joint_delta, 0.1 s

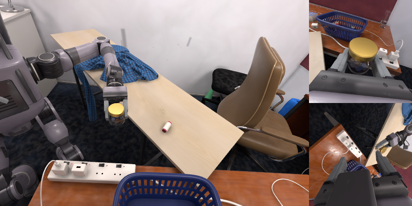R joints 102 8 -51 88 -79 97 61, 373 52 1028, 6 55 -84, -46 76 46, 81. L joints 85 107 -83 129 -67 21 -22, 427 350 881, 82 -48 -33, -51 -86 0, 60. Torso joints 158. Camera 779 156 1333, -48 55 -68, 67 73 12

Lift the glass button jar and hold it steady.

R525470472463506522573500 L512468501532547520453490
